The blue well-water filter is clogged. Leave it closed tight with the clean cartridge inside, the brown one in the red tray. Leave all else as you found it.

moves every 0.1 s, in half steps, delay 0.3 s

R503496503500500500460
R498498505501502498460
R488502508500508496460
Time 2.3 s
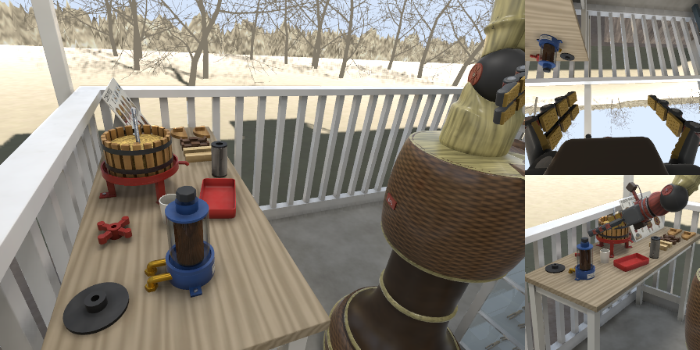C528 R577515319423548458547498412132e644410423

R474506515499514493500
R461510520498520490500
R447512525498526486460
R439516530498532484460
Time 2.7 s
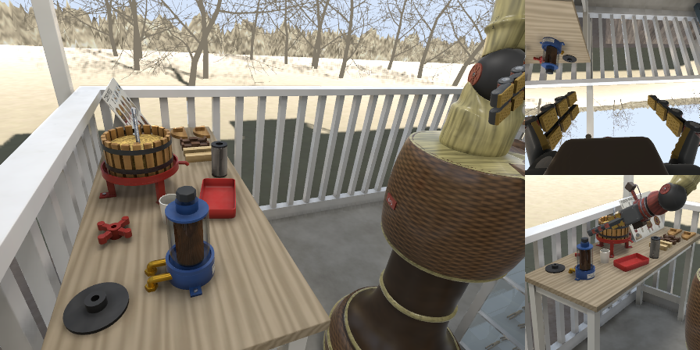C528 R575516320423550461543496410132e644410422

R435516533497534481460
R437518534497532481460
R436516531495532482464
R435518533495534482500
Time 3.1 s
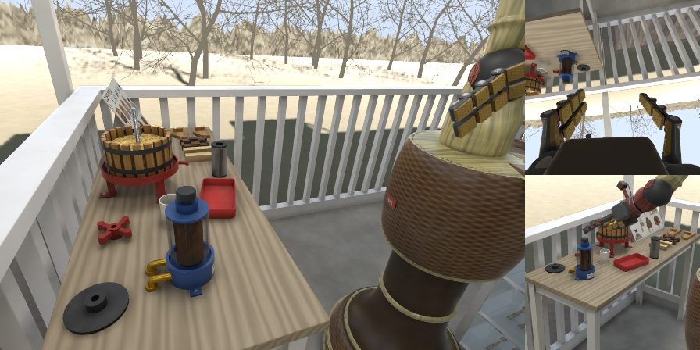C528 R564520325422558475524491403102e642410417

R435516533495534482500
R435518533495532482500
R434516532494532484500
R434516532494532484500
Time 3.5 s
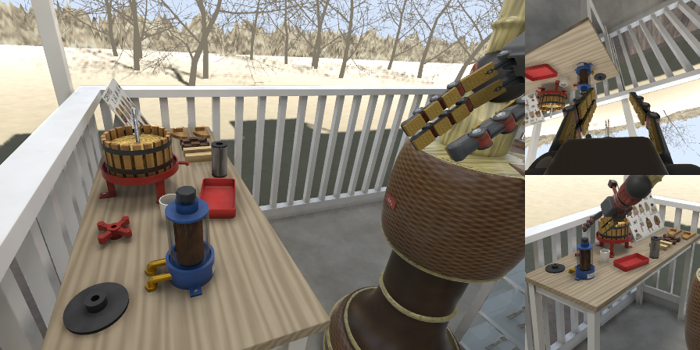C528 R549524331427568491499486401065e636410411

R434516532494532484500
R434518532493532482500
R431518533492532483500
R431518533490532483500
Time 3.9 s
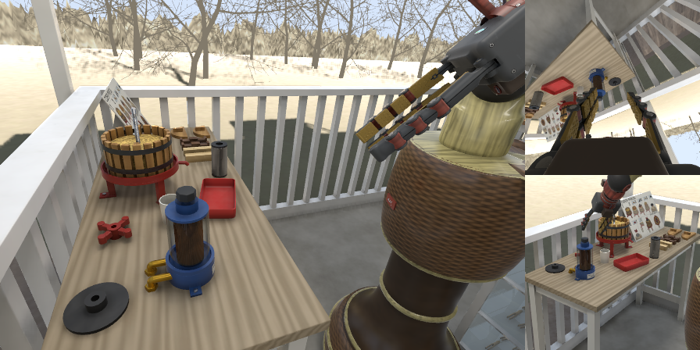C528 R535529337436577503475483405062e628412405

R431518533490532483500
R431518533490532483500
R431518533489532484500
R431518533489532484500
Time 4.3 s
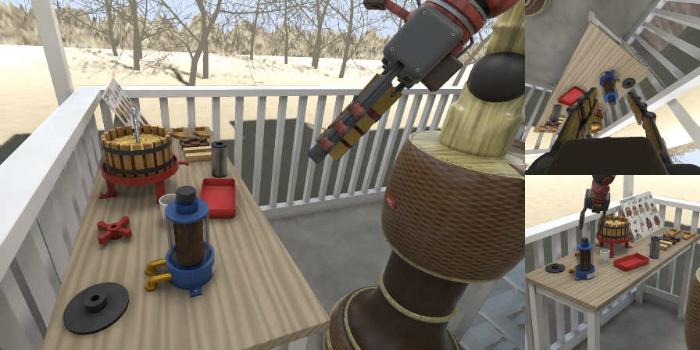C528 R520533344450586512451483415062e617415399

R429518532489530484500
R426520533488530484500
R421522535488530484500
R416522537489530486500
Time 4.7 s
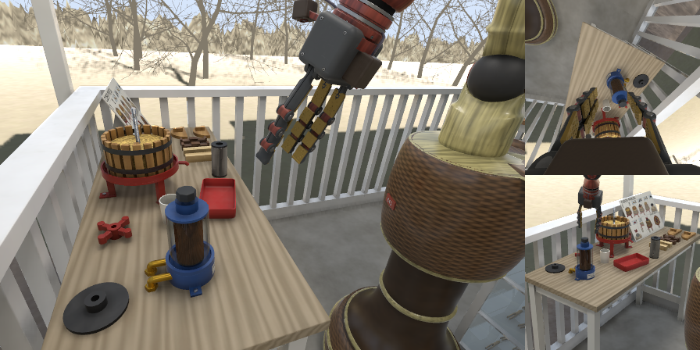C528 R504538350464592515430485430062e603420396

R413526538489530486500
R416526537487532485500
R426528535485530485500
R437526529485528485500
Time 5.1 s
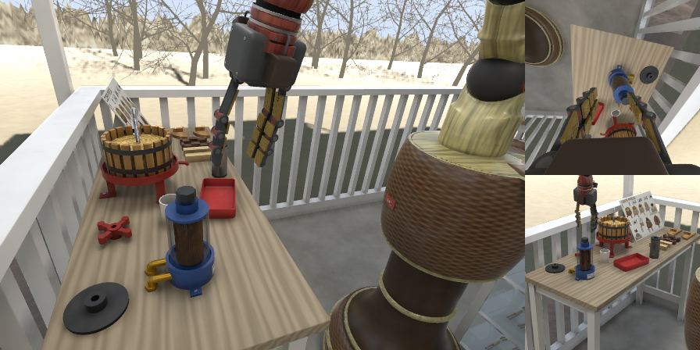C528 R487543357479597513415489448062e586429395

R448530523485528485500
R454536519486526487500
R469542517489518491500
R484540511
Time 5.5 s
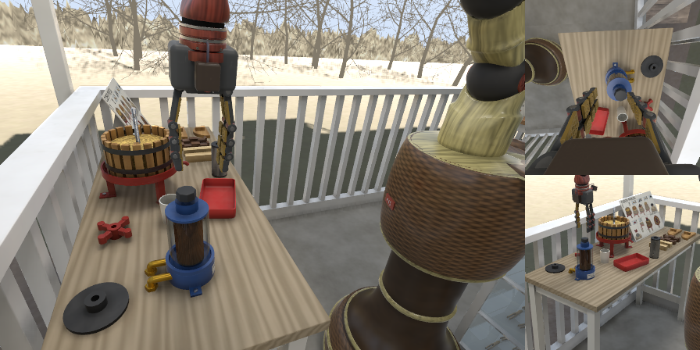C528 R471550364494600506405496468062e569442397

R498530505497502501500
R504516502
R504506502
hold
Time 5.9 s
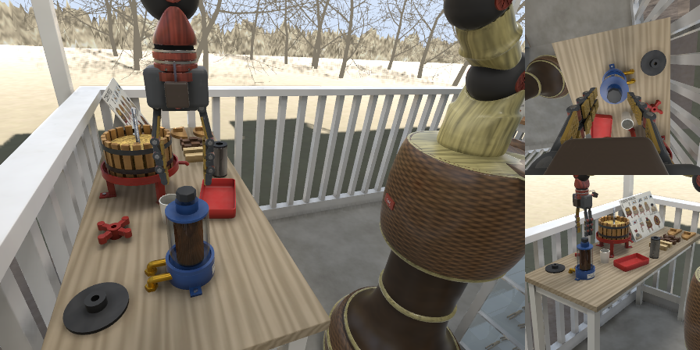C528 R465559366501600500402501479062e559453400

hold
hold
hold
hold
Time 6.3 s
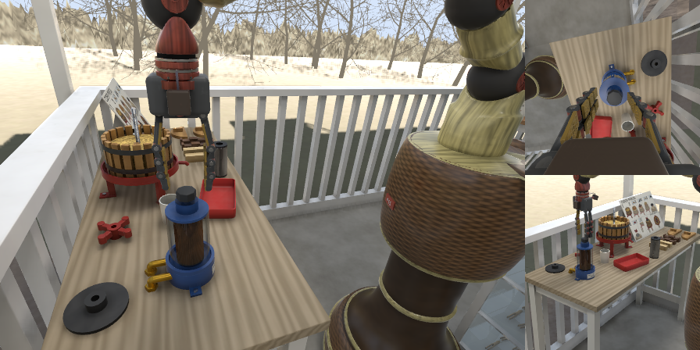C528 R465561366500600500402500479062e558454400

hold
R505494504
R505492504
hold
R504494502
hold
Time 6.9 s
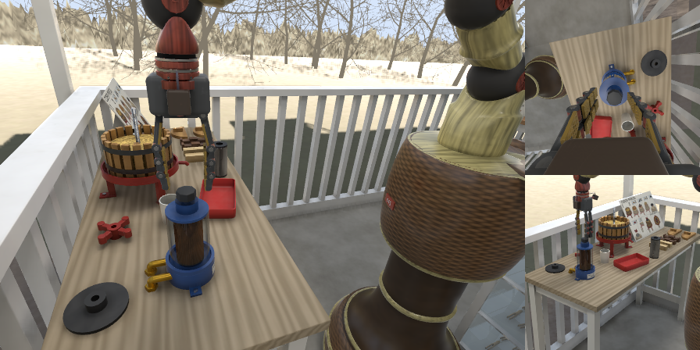C528 R465561366500600500402500479062e558454400

hold
R499492506
R497486512500502500500
R495492515
R495508515500502500489
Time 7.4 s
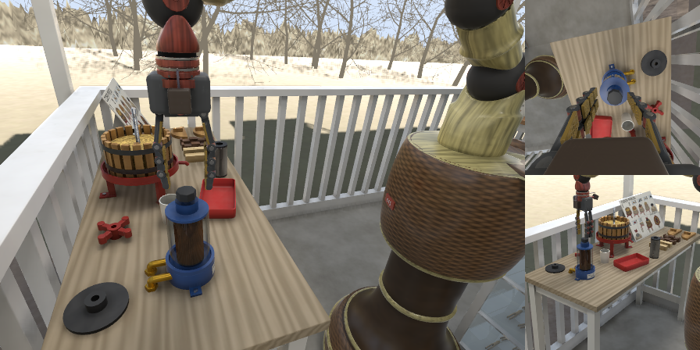C528 R465560366500600500402500479062e559453400

R497524512500502500500
R499532506
R503528503
R504522502
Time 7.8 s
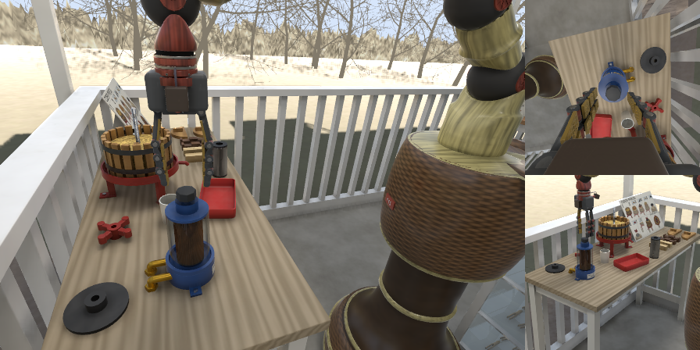C528 R464561369500600500402500480062e558454401

R505510502
hold
R503496503
R501496503500500500476
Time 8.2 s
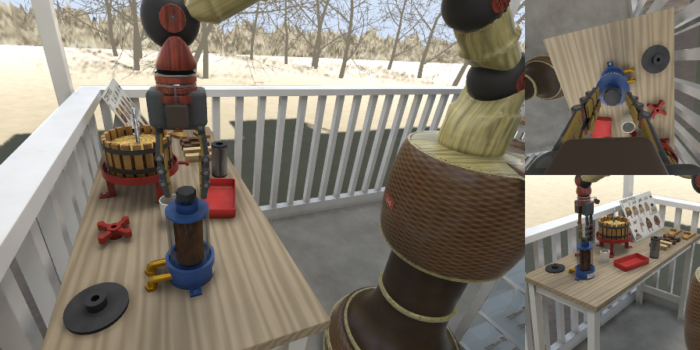C528 R463567369500600500402500481050e556457401

hold
hold
hold
hold
